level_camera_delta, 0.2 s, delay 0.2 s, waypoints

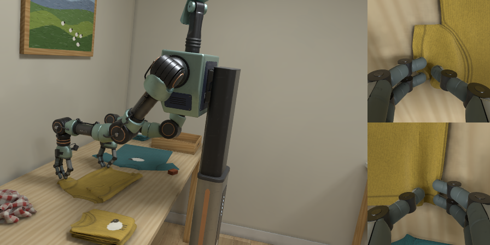R -336 614 1725, -4 98 -19, -96 1 27, 10, tips 0 -14 145, 12 13 147, -12 13 147. L -478 608 1499, 6 100 3, 84 -3 -55, 5, tips 0 12 145, 12 -11 146, -12 -11 146. Base. Camera 646, 2 19 98, 99 -12 0

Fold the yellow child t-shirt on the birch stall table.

R498500500502500502516t500490500i500510500m500510500 L498502502502496501518t500511501i500490501m500489501 B500500500
